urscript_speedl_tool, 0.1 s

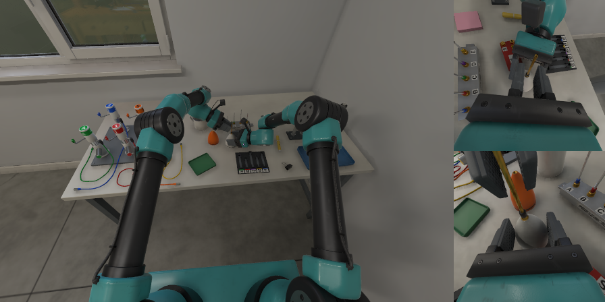R 26 691 701, -88 34 34, 36 0 93, 58. L 8 613 706, 85 50 -18, -21 0 -98, 20. Camera 739, 0 75 66, 100 0 0

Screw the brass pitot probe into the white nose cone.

speedl(in_tool([0.000, 0.000, 0.000, 0.00, 0.00, 0.00]), a=5) # right
rq_move(123) # right
speedl(in_tool([0.017, -0.003, 0.008, 0.08, -0.68, -0.06]), a=5) # left
rq_move(202) # left
